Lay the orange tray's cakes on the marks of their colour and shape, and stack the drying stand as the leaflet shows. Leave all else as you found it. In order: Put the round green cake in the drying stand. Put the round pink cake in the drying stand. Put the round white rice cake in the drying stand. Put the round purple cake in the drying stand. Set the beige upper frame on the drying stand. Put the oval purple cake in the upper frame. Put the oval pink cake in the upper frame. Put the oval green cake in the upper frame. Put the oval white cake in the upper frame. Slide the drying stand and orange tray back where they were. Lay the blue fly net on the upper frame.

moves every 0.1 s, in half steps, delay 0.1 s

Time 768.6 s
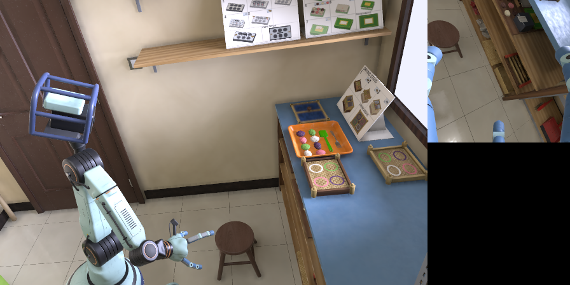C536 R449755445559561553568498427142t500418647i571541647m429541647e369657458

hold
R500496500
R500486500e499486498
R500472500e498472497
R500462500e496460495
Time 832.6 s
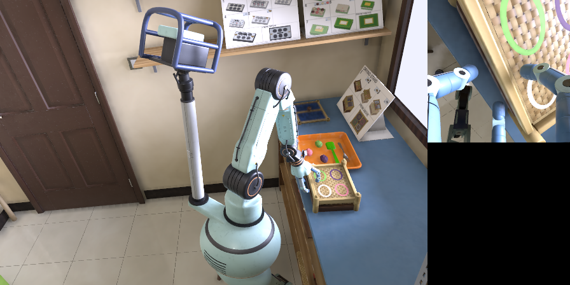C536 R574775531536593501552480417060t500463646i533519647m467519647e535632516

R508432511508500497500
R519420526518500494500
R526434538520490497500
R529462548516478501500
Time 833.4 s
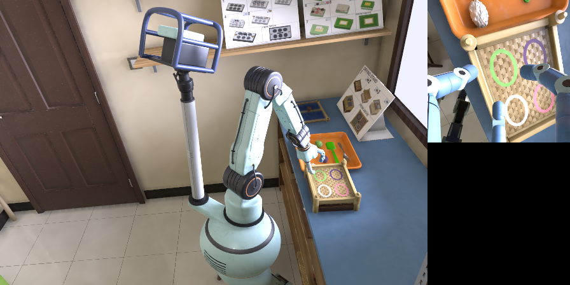C536 R583757545534591523568493427060t500462646i533519647m467519647e526624505

R528500544504464505500
R528500544502464506500
R528502544500466507500
R528502541499468508500
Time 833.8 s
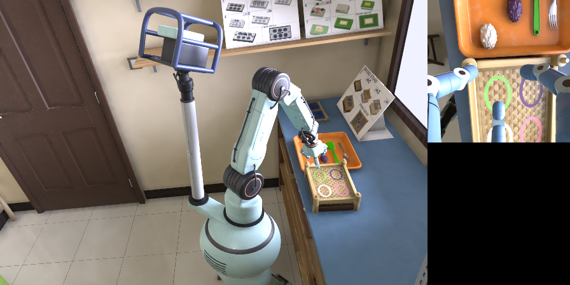C536 R588758555523592533585498447060t500462646i533519647m467519647e533628508

R527502542496468508500
R529502546493466508500
R531502552490468507500
R534504555486470508500
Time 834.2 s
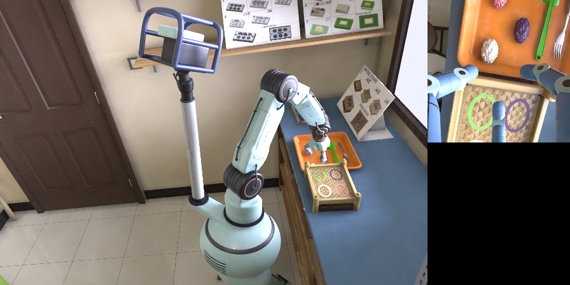C536 R594758564508594534595503469060t500462646i533519647m467519647e541633513

R537506562480472507500
R542508569478476504500
R544522575474482499500
R541542572474490495500
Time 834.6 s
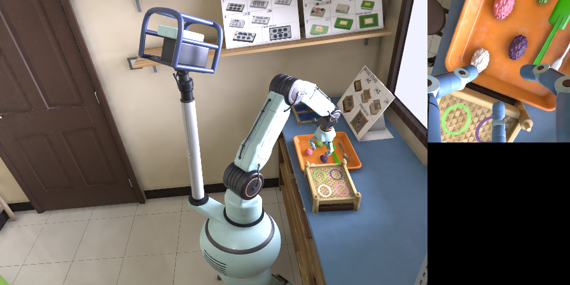C536 R602760577497598521599505490060t500463646i533519647m467519647e550644523

R532566559475494494500
R521582542478496494500
R514574525486498495500
R508554514
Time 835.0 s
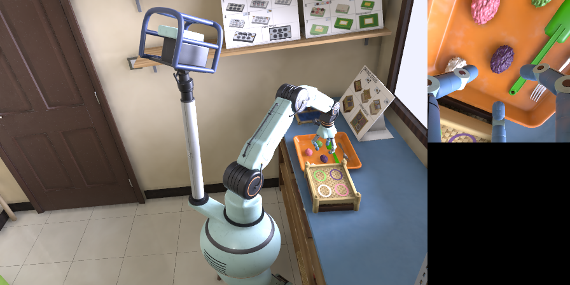C536 R609773589499600502600501495060t500462646i533519647m467519647e557663538

R502528506
hold
hold
hold
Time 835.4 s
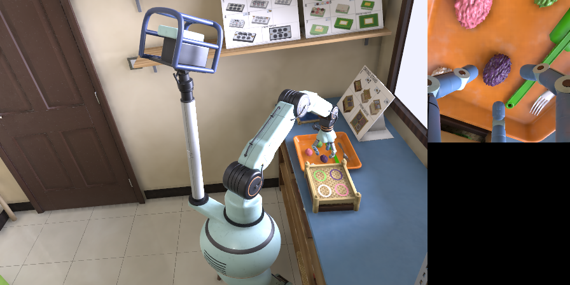C536 R610780591500600500600500496060t500462646i533519647m467519647e558669541

hold
hold
R500514500t500501500i498499500m502499500
R500528500t500507499i490494498m510495498
R500534500t500503500i496497499m505498499
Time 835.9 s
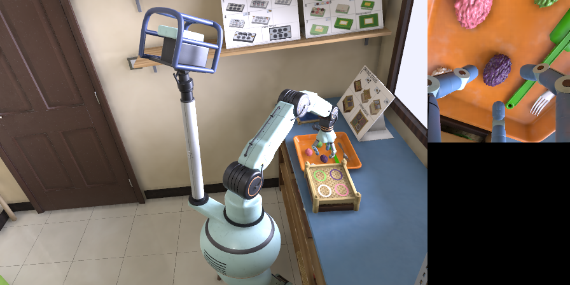C536 R610781591500600500600500496059t500463646i533519647m467519647e558669541

R500530500t500510498i488493496m512493496
R500524500501498502500t500498501i504502501m496502501
R500516500
R502508499500500500500i507504502
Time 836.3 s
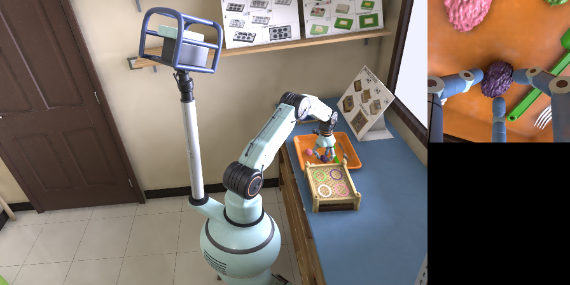C536 R610788591500600500600500496040t500470645i524514644m476514644e560673542

Rm497502501
hold
hold
Rt500505500i491495500m509495500
hold
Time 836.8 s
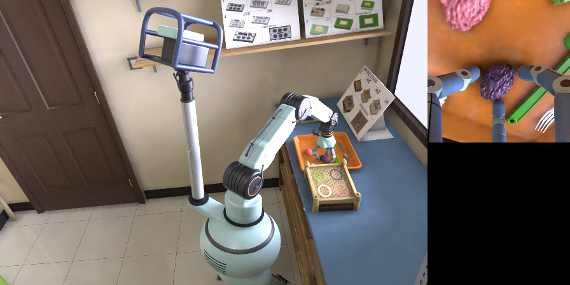C536 R610789591500600500600500496054t500465647i530517646m470518647e560674542

Rt500505500i496498500m505497500
Rt500505500i496498500m504498500
Rt500505500
Rt500503499i496498499m504497499
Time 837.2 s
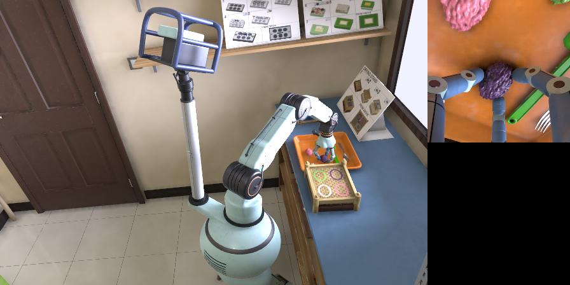C536 R610789591500600500600500496040t500471647i524514647m476514647e560674542

Rt500503499i495497498m506496498
Rt500503499i495497498
hold
hold
Rt500503499
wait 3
R498482501
R498460501
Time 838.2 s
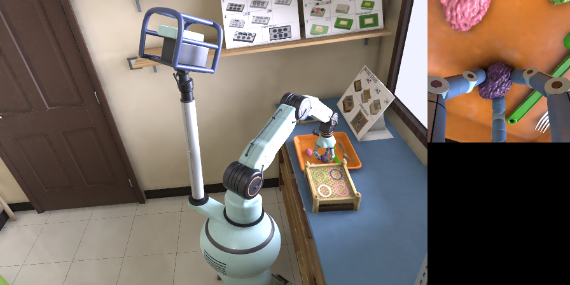C536 R610788591500600500600500496035t500473647i522513646m479512646e560674542

R499436498
R499420496
R500404490
R500400477
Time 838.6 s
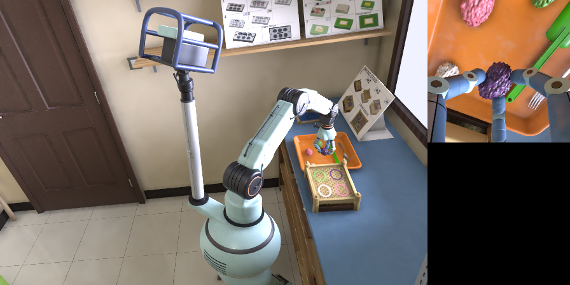C536 R610773590500600500600500496035t500473647i522513646m479512646e557666540

R501424444498502501500
R502454413498504501500
R503478398
R503492390500504500500
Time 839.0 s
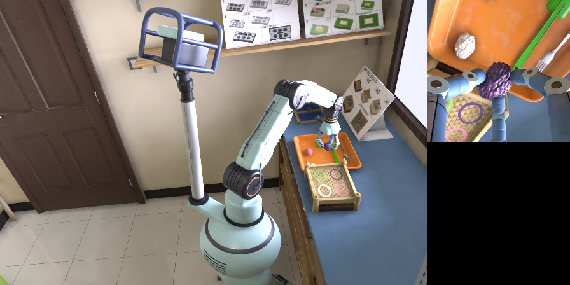C536 R610759577500600500600500494035t500473647i522513646m479512646e553652530

R503500390
R502502393498504501500
R502510403
R502520419497502500500
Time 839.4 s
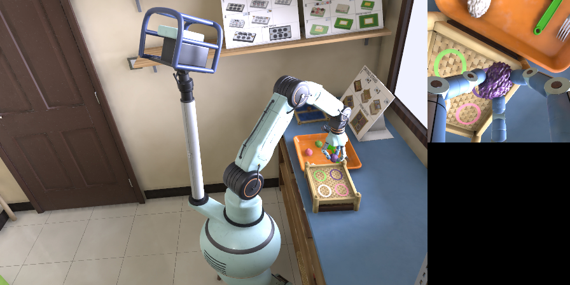C536 R610759553500600501600500492035t500473647i521513646m479512646e552643519

R502530446
R500532473
R500524490
hold
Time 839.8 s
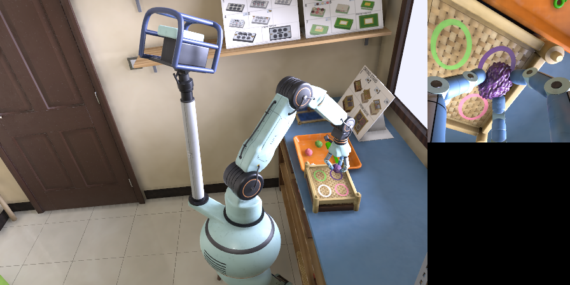C536 R611765543500600500600500491034t500473647i521513646m479512646e554642514

hold
hold
R501512502i497498499
R501524502500502500500
R500528503
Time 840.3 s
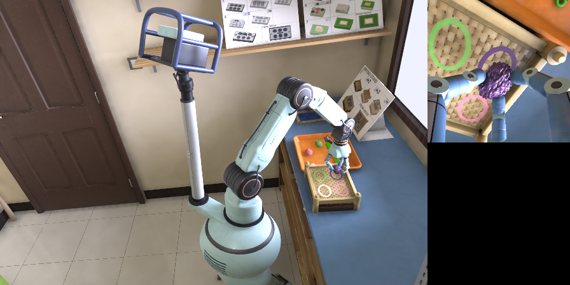C536 R611766543500600500600500491034t500473646i521513646m480512646e555643515

R498526501
R498520501
R500514500
R500506500
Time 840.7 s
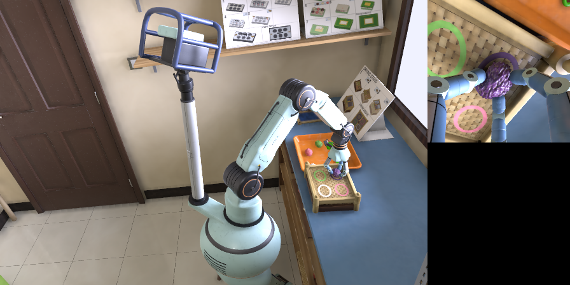C536 R611772543500600500600500490034t500473646i521512646m480512646e557646517

R500502500
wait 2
Rt500502499i498499499m502499499
Rt500498500i503501500m497502500
Rt500493500i508504500m492505500
Rt500492500i509505500m490505500
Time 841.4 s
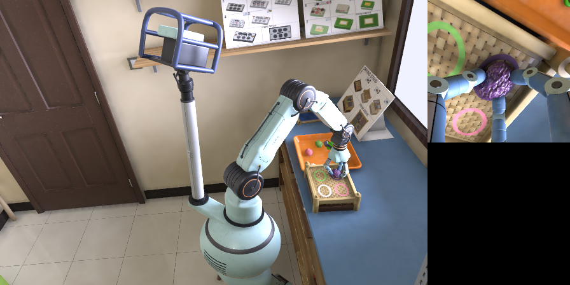C536 R611773543500600500600500490037t500472646i522513646m478513646e557647517

hold
hold
hold
hold
hold
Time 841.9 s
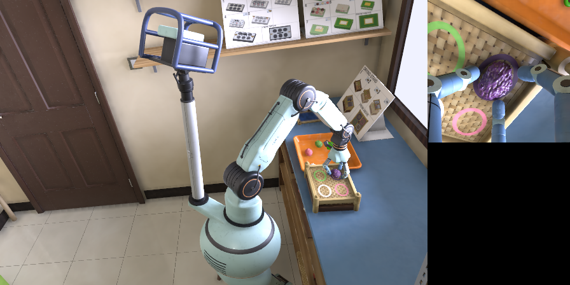C536 R611773543500600500600500490055t500465646i530517646m469517646e557647517

hold
R500498500
R500496500
R500482503
R499458506
R494442525
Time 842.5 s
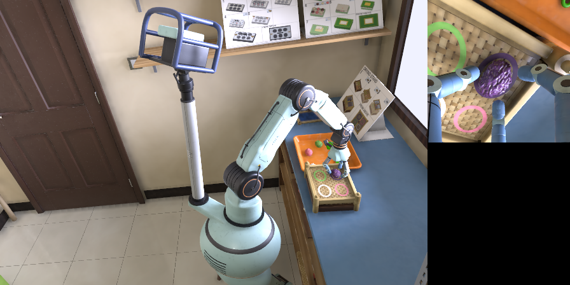C536 R611770544500600500600500490055t500465646i530517646m469517646e557646516

R484446555501500502500
R478466584
R476492601
R473510608
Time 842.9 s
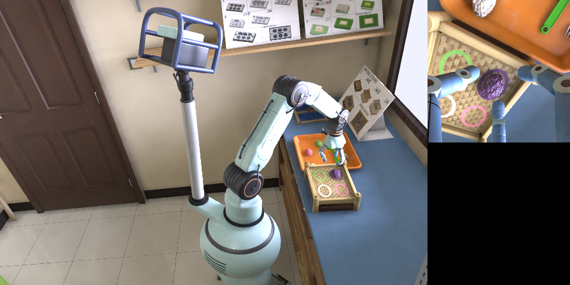C536 R607761557500600500600500490055t500464646i530518646m469517646e551643518

R470516607
R470516607
R472516606
R473518608503502500500
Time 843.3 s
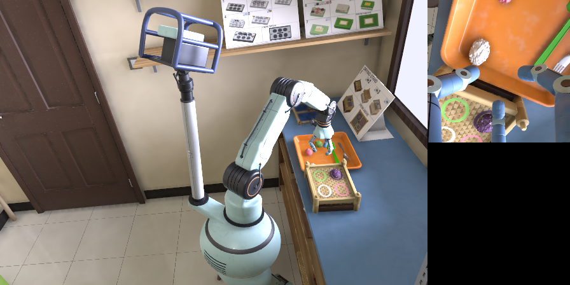C536 R601764580500600499600500490055t500464646i530518646m469517646e550649530

R472524606
R474536595
R479552576
R486558555
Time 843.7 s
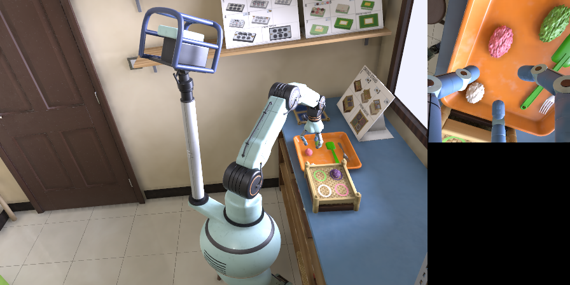C536 R595770602499600500599501489055t500464646i530518646m469517646e549661542

R494550532
R498534514
R498514504
hold
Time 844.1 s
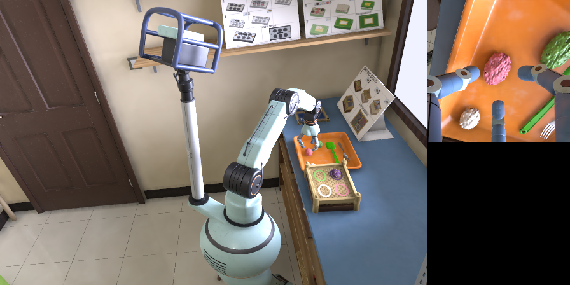C536 R594780608499600500599501489055t500464646i530518646m469517646e550670549

hold
hold
R502516499
R500530500
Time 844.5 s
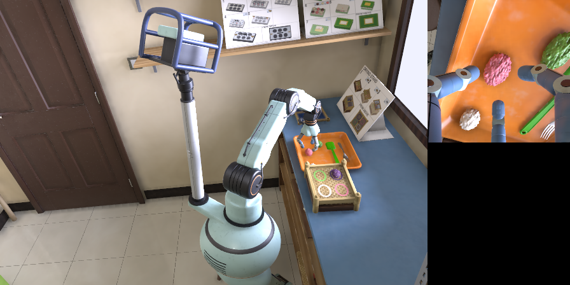C536 R594780608500600501599500489055t500464646i530518646m469517646e550670549

R500534500
R500530500499500498500
R499524498
R500516500
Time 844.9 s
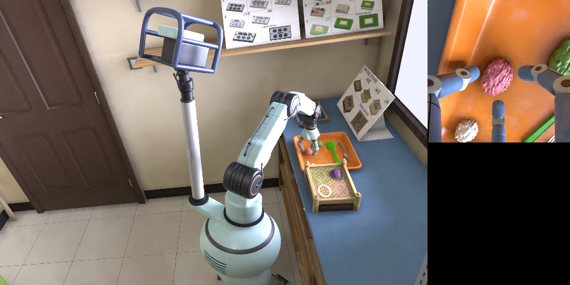C536 R594787608500600500599500489055t500464646i530518646m469517646e551674550

R500510500
hold
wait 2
Rt500511500i491495500m509495500
Rt500503500i497498500m504498500
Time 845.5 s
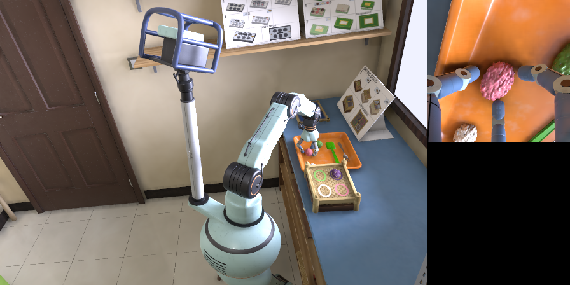C536 R594788608500600500599500489055t500464646i530518646m469517646e551676551

Rt500503500
Rt500504500i496498500m504498500
Rt500505500i497498500
hold
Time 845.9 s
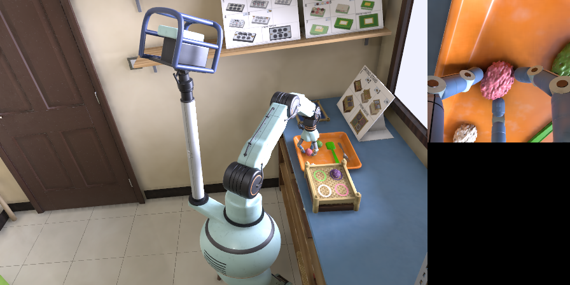C536 R594788608500600500599500489044t500470646i526515646m474515646e551675551

Rt500501500i499499500m502499500
Rt500504499i496498499m504498499
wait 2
R500498500i496497499m504498499
R500492500t500503499
R500478500
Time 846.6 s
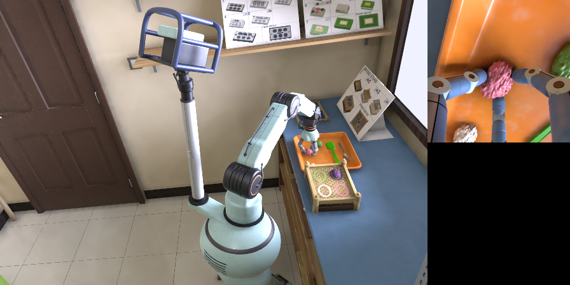C536 R594788608500600500599500489037t500474647i524514646m477513647e551675551

R500462500
R500442500m504498499
R500422497
R500406490
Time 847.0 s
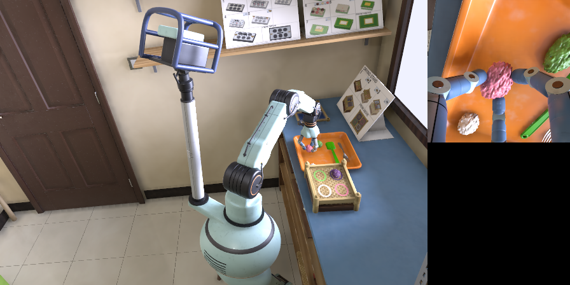C536 R594781608500600500599500489036t500474647i523513646m478513647e550671549

R503406478
R509426448t500504499
R514450419
R518476401
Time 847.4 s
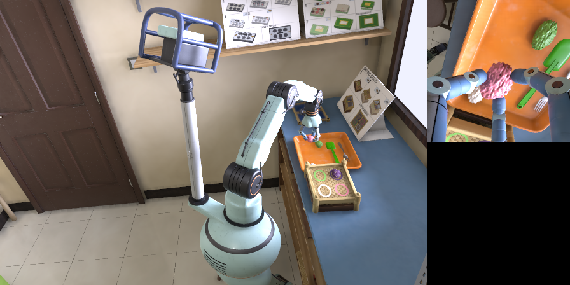C536 R595762602501600500599500489035t500474647i523513646m478513647e547658542

R519492396i496498499
R518500397498498501500
R518500397
R519500396m503498499
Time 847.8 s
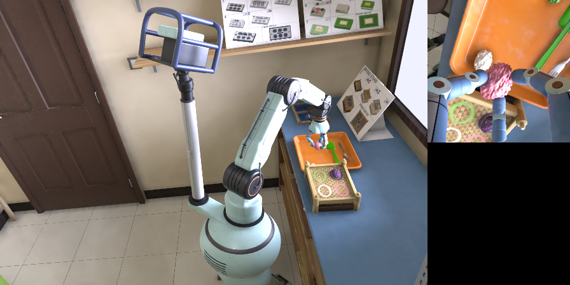C536 R598759580500600501599500490035t500475646i522514646m478513647e547647530

R518500397
R518500397
R518500397
R519500396
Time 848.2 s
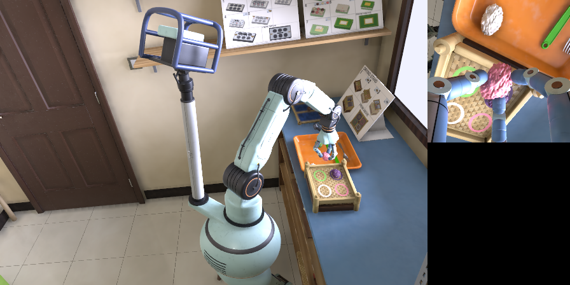C536 R602759558500600501600500490034t500475646i522514646m478513647e548640519

R518500394
R518500394499498498500
R518504397
R518512407
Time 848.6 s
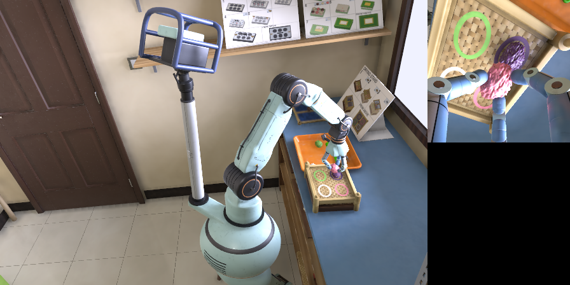C536 R606759535500600501600500491034t500475646i522513646m478513647e548636509

R514522422498500501500
R507530452
R505532476
R501520492
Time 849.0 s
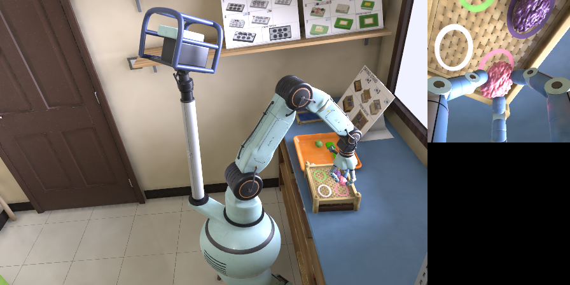C536 R609763519500600501600500491034t500476646i522513646m478513647e552637503

hold
hold
R500500500
R500502500
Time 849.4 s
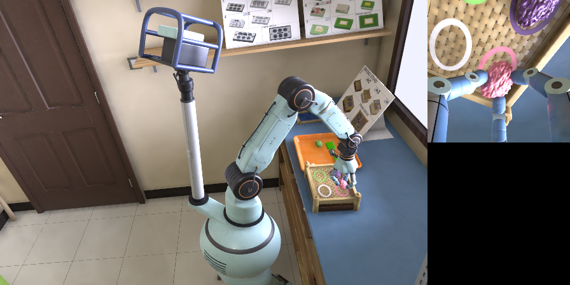C536 R609766518500600500600500491034t500476646i522513646m479513647e553638503

R501514502
R500524503
R500528500
R500526500
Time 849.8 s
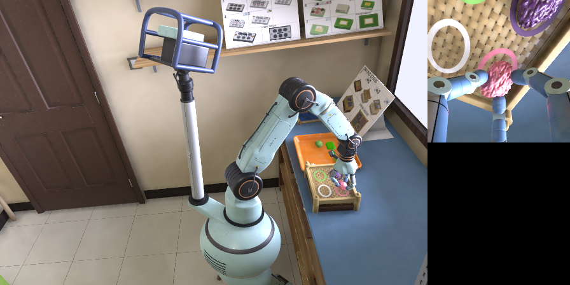C536 R609768518500600500600500491034t500476646i522513646m479513647e555639504

R500520500i498498499
R498514501
hold
R500502500
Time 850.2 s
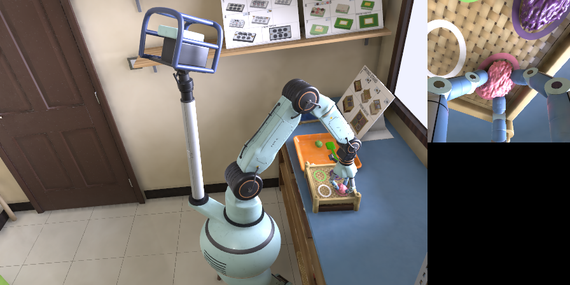C536 R609773518500600500600500491034t500476646i522513646m479513647e557641505

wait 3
Rt500499500i500499500m500500499
Rt500494500i505502500m495502500
Rt500490500i508504500m492504500
Rt500491500i508504500m491505500
Rm494503500
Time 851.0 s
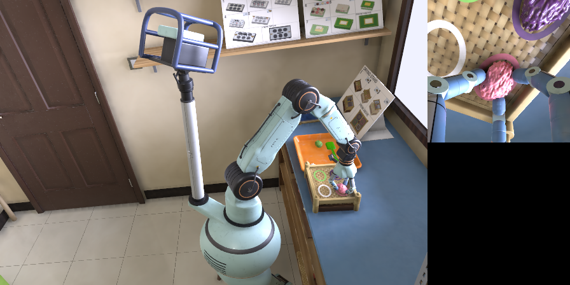C536 R609773518500600500600500491042t500471646i525515646m475514646e557641505

Ri502501500
hold
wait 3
R500498500
R500490500
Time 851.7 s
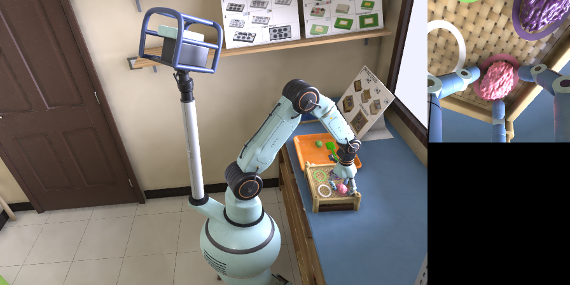C536 R609773518500600500600500491054t500465646i530518646m469517646e557641505

R500468503
R500448513
R500442543
R500454573500504500500
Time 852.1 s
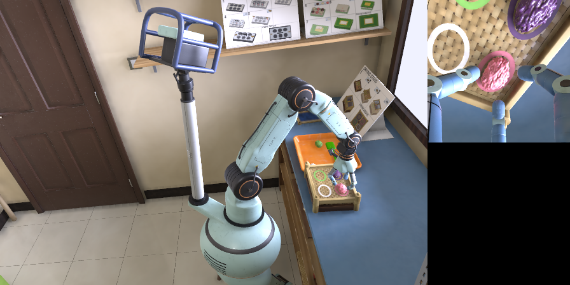C536 R609765520500600500600500491054t500465646i530518646m469517646e553638504

R502474599500506500500
R502498609502506499500
R501510612502506499500
R501510612503506500500
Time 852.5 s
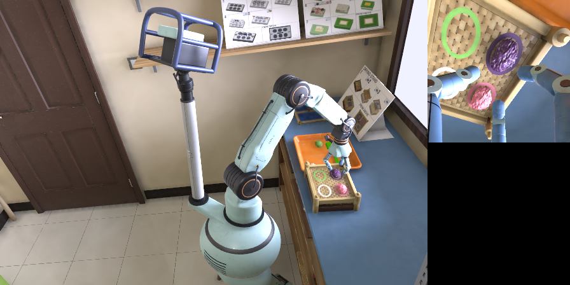C536 R609761541501600500599499487054t500465646i530518646m469517646e551639511

R501510614503506500500
R502510613503508498500
R501510612503508498500
R501510612503506500500
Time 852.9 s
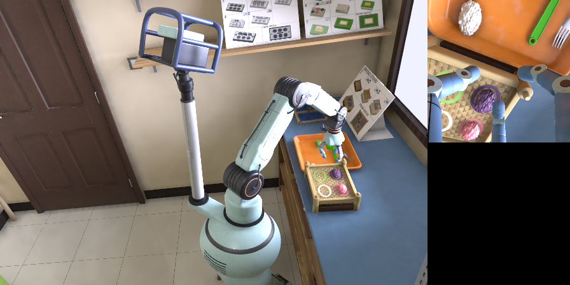C536 R610763566501600501598499482054t500465646i530518646m469517646e553646523

R501512612503506500500
R502512613503508498500
R501510614503508498500
R501510612503506498500
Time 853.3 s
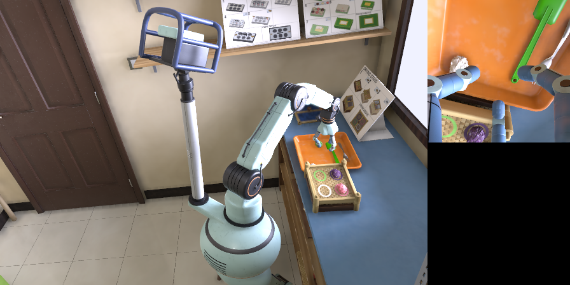C536 R610765590502600501597499476054t500465646i530518646m469517646e555658535

R502518609503506498500
R500528607503506500500
R501542592503504500500
R501554572
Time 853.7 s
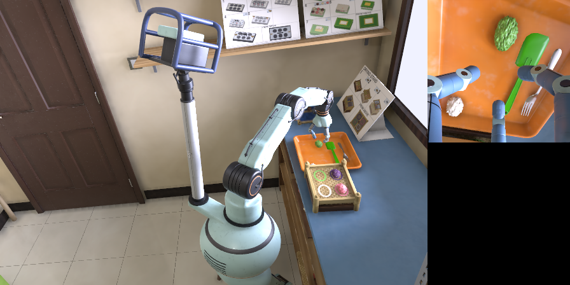C536 R610770613502600502596499472054t500465646i530518646m469517646e556676548

R502552546
R502544529
R501524514
hold
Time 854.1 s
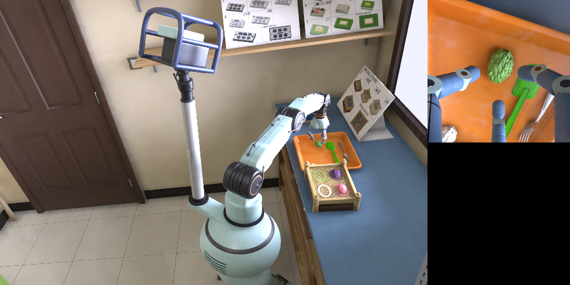C536 R610780623502600503596499472054t500465646i530518646m469517646e557697554

hold
hold
R504514502
R507528502
